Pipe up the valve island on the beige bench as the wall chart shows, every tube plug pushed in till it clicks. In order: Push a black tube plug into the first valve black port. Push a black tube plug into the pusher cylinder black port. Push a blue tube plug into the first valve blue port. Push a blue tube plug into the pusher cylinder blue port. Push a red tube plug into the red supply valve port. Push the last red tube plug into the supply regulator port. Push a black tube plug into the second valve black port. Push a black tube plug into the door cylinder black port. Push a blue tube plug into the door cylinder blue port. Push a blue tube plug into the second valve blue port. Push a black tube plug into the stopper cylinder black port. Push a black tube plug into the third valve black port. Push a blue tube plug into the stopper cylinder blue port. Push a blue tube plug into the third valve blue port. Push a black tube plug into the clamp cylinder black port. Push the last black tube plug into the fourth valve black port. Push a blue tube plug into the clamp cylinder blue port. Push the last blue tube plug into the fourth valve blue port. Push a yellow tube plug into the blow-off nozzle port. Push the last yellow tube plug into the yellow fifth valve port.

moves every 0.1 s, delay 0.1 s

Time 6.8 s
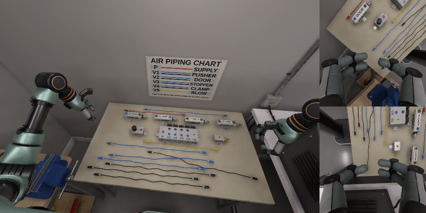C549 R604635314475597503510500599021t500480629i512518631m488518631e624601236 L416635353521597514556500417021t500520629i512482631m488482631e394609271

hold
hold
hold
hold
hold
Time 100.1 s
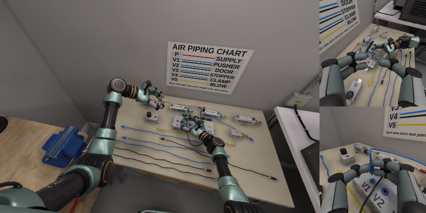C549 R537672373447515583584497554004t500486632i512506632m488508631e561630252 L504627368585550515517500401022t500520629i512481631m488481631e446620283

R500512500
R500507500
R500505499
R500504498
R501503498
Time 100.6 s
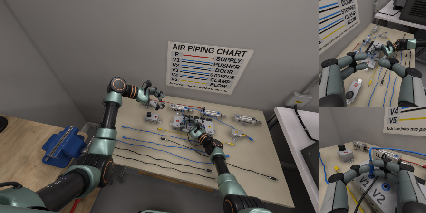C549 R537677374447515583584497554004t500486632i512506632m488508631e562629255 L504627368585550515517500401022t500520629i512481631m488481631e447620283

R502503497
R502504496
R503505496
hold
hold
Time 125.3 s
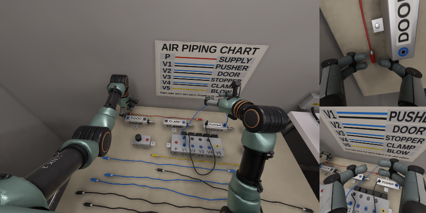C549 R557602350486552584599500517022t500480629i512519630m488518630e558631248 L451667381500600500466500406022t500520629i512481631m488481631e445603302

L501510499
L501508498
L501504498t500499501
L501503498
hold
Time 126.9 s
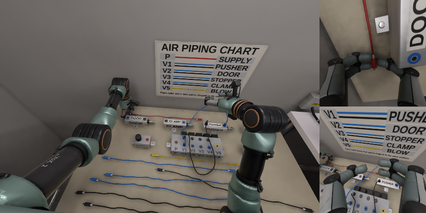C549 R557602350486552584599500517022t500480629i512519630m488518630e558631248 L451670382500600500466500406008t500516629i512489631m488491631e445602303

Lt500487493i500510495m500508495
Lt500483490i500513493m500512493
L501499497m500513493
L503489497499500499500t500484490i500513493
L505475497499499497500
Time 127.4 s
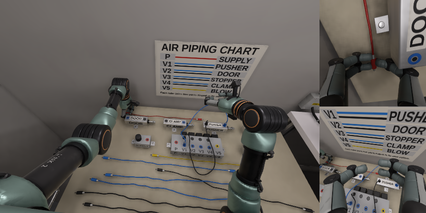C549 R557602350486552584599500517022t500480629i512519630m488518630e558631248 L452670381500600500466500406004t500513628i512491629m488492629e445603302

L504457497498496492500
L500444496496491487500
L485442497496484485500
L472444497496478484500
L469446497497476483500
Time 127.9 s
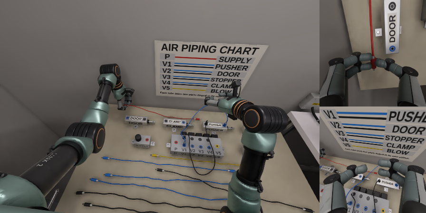C549 R556602350485552584599500517022t500480629i512519630m488518630e557631248 L447643380524597498488501401004t500512628i512491630m488492630e433601303

L474444496499477481500
L482444494501479479500
L488441493503480477500
L494440492505484476500
L498441492506489476500
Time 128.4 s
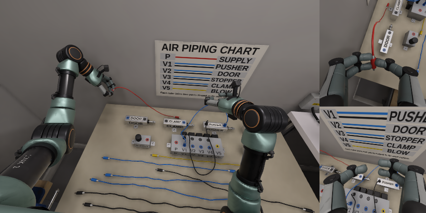C549 R557602350485552584599500517022t500480629i512519630m488518630e558631248 L439612378557580516526501404004t500512628i512491630m488492630e411599297

L500441492507493475500
L502440491507497474500
L503440491508501474500
L503443491508503475500
L503445491507504476500
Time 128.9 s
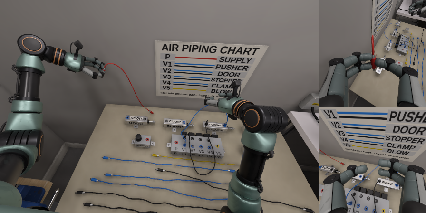C549 R557602350486552584599500517022t500480629i512519630m488518630e558631248 L440579375586544528531500405004t500512628i512491630m488492630e396595290

L503453492506504479500
L503463494505504484500
L503473496504504489500
L503485497502502494500t500487493i500512494m500512494
Lt500489494i500510495m500511495
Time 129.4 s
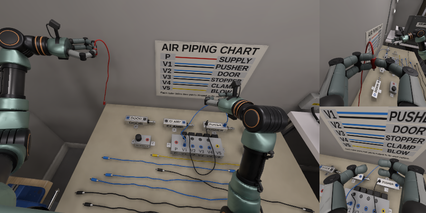C549 R557602350486552584599500517022t500480629i512519630m488518630e558631248 L442561372595518524525500403004t500512628i512491630m488492630e393592290

L501499498501500499500
Lt500488493i500511494
hold
hold
hold
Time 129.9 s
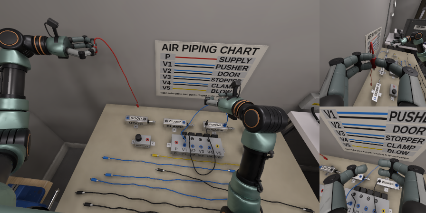C549 R557602350486552584599500517022t500480629i512519630m488518630e558631248 L442561372596517524525500403004t500513629i512491631m488492631e393592290

L502499498
L503499498
hold
hold
hold
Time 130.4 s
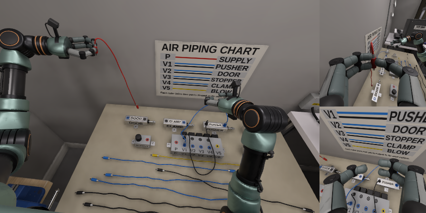C549 R557602350486552584599500517022t500480629i512519630m488518630e558631248 L442561372596517524525500403004t500513629i512491631m488492631e393592290

hold
hold
hold
hold
hold
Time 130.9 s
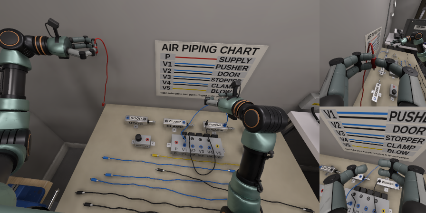C549 R557602350486552584599500517022t500480629i512519630m488518630e558631248 L442561372596517524525500403004t500513629i512491631m488492631e393592290

hold
hold
hold
hold
hold
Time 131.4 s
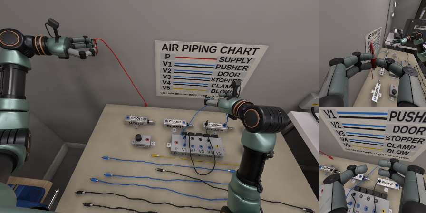C549 R557602350486552584599500517022t500480629i512519630m488518630e558631248 L442561372596517524525500403004t500513629i512491631m488492631e393592290

hold
hold
hold
hold
hold
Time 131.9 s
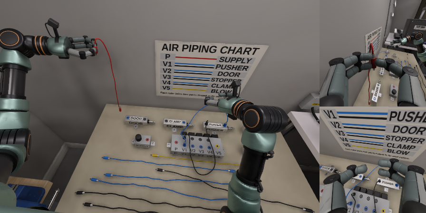C549 R557602350486552584599500517022t500480629i512519630m488518630e558631248 L442561372596517524525500403004t500513629i512491631m488492631e393592290

R501496499 L501495499
R501489499e497490502 L501489499e502490502
R501481499e497481501 L501481498e502482501
R501476498500500500500e498477502 L501475498e501477502
R501473498e499477505 L501473498e502476503
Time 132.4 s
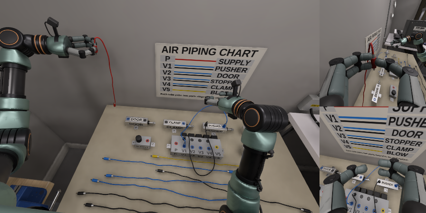C549 R557601350486552584599500517022t500480629i512519630m488518630e557630249 L442560372596517524524500403004t500513629i512491631m488492631e393591290

R501475499e500478504 L501476498e502478503
R501477499e500479502 L501477499e502478502
R501481499e500480500 L501479499e502480502
R501480499e499480500 L501479498500500500500e502480501
R501480498e499480499 L501480498e501480501
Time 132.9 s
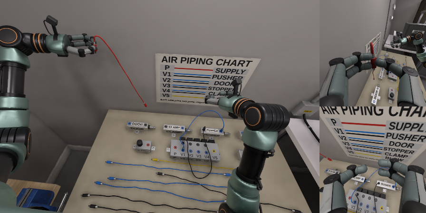C549 R557600350486552584599500516022t500480629i512519630m488518630e557630250 L442559372596517524524500403004t500513629i512491631m488492631e393590291

R501484498e499481496 L501483498e501482500
R501491499e499487495 L501490498e501488500
hold
L501499499
hold
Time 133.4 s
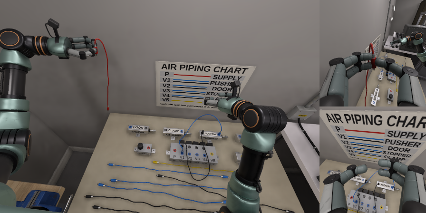C549 R557602350486552584599500517022t500480629i512519630m488518630e558631248 L442561372596517524524500403004t500513629i512491631m488492631e393592290

hold
hold
hold
hold
hold
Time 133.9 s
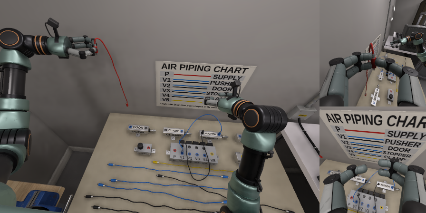C549 R557602350486552584599500517022t500480629i512519630m488518630e558631248 L442561372596517524524500403004t500513629i512491631m488492631e393592290

B499497500
B495490498
B491480497
B487470496
B483462494
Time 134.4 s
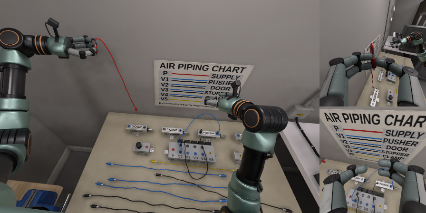C549 R558602349486552584599499517022t500480629i512519630m488518630e563631245 L443562372596517524524500403004t500513629i512491631m488492631e398592288

B480456493
B477449492
B475445492
B473442491
B472439490
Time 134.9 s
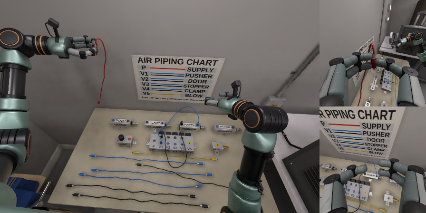C549 R557602349486552584599500517022t500480629i512519630m488518630e562631245 L442561372596517524524500403004t500513629i512491631m488492631e397592288

B473440490
B473441491
R499499500 B474443492
B477448492
B479453492
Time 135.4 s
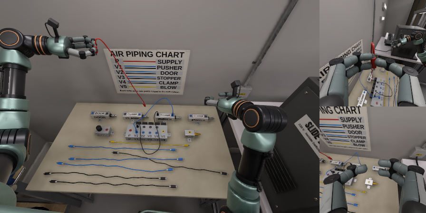C549 R556602350486552584599500517022t500480629i512519630m488518630e557631249 L442561372595517524524500403004t500513629i512491631m488492631e392592291

B482460494
B486468495
B490477496
B493487498
B497495499
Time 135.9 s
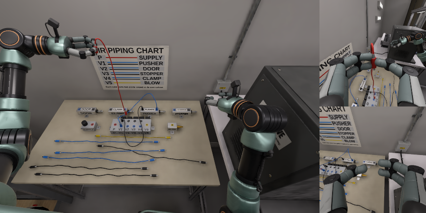C549 R556602350486552584599500517022t500480629i512519630m488518630e556631249 L442561372595518524525500403004t500513629i512491631m488492631e392592291

hold
hold
hold
hold
hold
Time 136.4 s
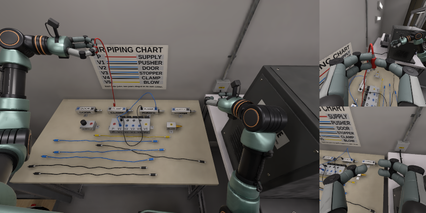C549 R557602350486552584599500517022t500480629i512519630m488518630e558631248 L442561372596517524524500403004t500513629i512491631m488492631e394592290

hold
hold
hold
hold
hold
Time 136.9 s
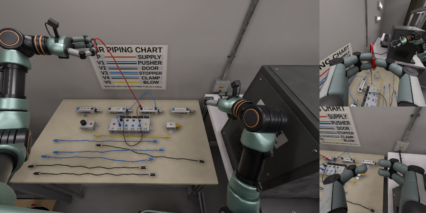C549 R557602350486552584599500517022t500480629i512519630m488518630e558631248 L442561372596517524524500403004t500513629i512491631m488492631e393592290

hold
hold
hold
hold
hold
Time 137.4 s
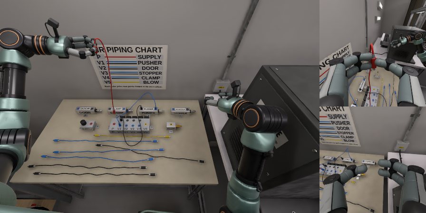C549 R557602350486552584599500517022t500480629i512519630m488518630e557631248 L442561372596517524524500403004t500513629i512491631m488492631e393592290

hold
hold
hold
hold
hold
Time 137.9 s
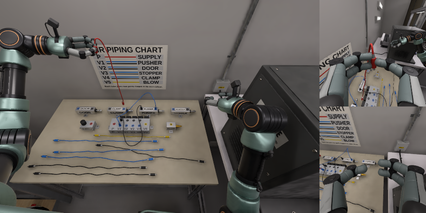C549 R557602350486552584599500517022t500480629i512519630m488518630e557631248 L442561372596517524524500403004t500513629i512491631m488492631e393592290

hold
hold
hold
hold
hold
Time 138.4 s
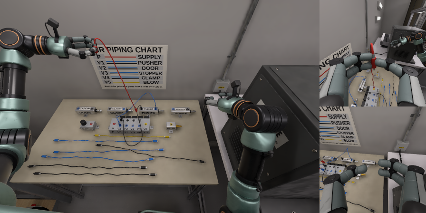C549 R557602350486552584599500517022t500480629i512519630m488518630e557631248 L442561372596517524524500403004t500513629i512491631m488492631e393592290

hold
hold
hold
hold
hold
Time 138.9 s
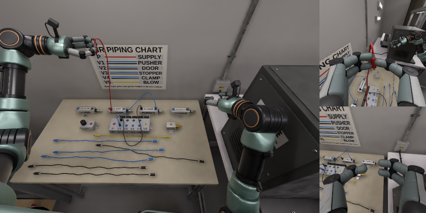C549 R557602350486552584599500517022t500480629i512519630m488518630e557631248 L442561372596517524524500403004t500513629i512491631m488492631e393592290

hold
hold
hold
hold
hold
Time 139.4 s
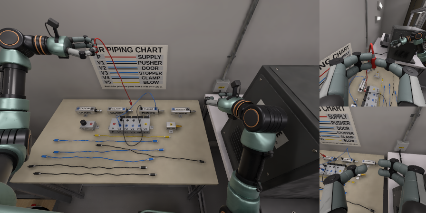C549 R557602350486552584599500517022t500480629i512519630m488518630e557631248 L442561372596517524524500403004t500513629i512491631m488492631e393592290

hold
hold
hold
hold
hold
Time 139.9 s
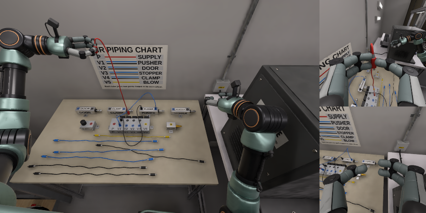C549 R557602350486552584599500517022t500480629i512519630m488518630e557631248 L442561372596517524524500403004t500513629i512491631m488492631e393592290

hold
hold
hold
hold
hold
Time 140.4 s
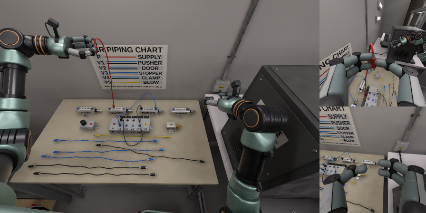C549 R557602350486552584599500517022t500480629i512519630m488518630e557631248 L442561372596517524524500403004t500513629i512491631m488492631e393592290

hold
hold
hold
hold
hold
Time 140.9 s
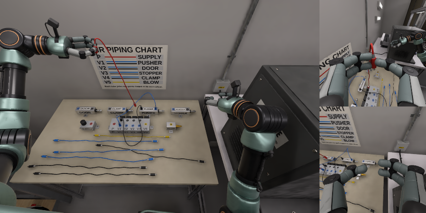C549 R557602350486552584599500517022t500480629i512519630m488518630e557631248 L442561372596517524524500403004t500513629i512491631m488492631e393592290

hold
hold
hold
hold
hold
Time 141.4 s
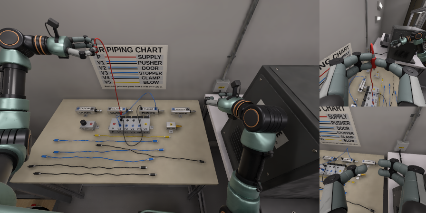C549 R557602350486552584599500517022t500480629i512519630m488518630e557631248 L442561372596517524524500403004t500513629i512491631m488492631e393592290

hold
hold
hold
hold
hold
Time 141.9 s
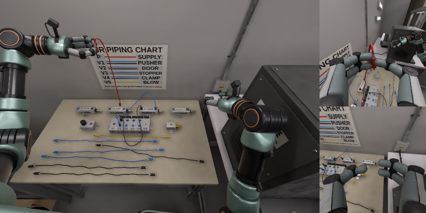C549 R557602350486552584599500517022t500480629i512519630m488518630e557631248 L442561372596517524524500403004t500513629i512491631m488492631e393592290

hold
hold
hold
hold
hold
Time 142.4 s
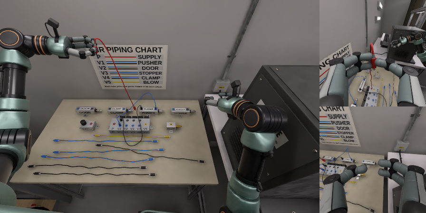C549 R557602350486552584599500517022t500480629i512519630m488518630e557631248 L442561372596517524524500403004t500513629i512491631m488492631e393592290

hold
hold
hold
hold
hold
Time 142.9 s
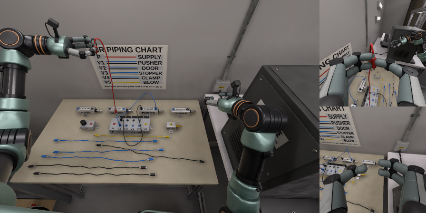C549 R557602350486552584599500517022t500480629i512519630m488518630e557631248 L442561372596517524524500403004t500513629i512491631m488492631e393592290

hold
hold
hold
hold
hold
